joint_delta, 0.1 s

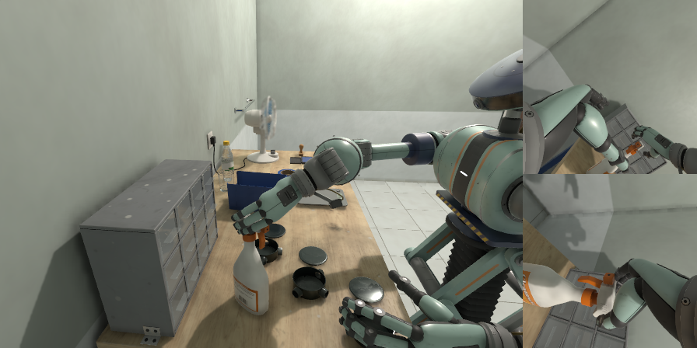R joints 90 -14 -75 61 -150 68 175, 690 203 258, 72 -33 -60, 42 91 0, 54, tips 15 11 125, 21 82 126, 4 80 125, -12 80 122. L joints -27 43 45 132 76 -28 75, 465 404 272, 66 -75 2, -75 -66 -6, 96, tips 15 12 123, 21 -106 124, 4 -106 125, -13 -107 122. Torso joints 411. Camera 599 742 603, 11 -92 -38, -99 -11 -1

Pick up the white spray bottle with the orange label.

R496500499499499497499492t500504500i500495500m500495500r500495500 L500499500500500500499500
